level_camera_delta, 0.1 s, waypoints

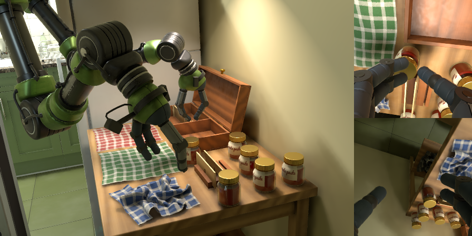R -42 288 611, 19 97 17, -67 0 75, 72, tips 0 -45 145, 12 44 147, -12 44 147. L 24 377 1101, -7 99 -10, 96 9 28, 12, tips 0 15 145, 12 -14 146, -12 -14 146. Base. Camera 522, -2 33 94, 100 7 0

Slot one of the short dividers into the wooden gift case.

R500500500501500500499t500499500i500501500m500501500 L509495424499500500499t500500500i500500500m500500501 B500500500
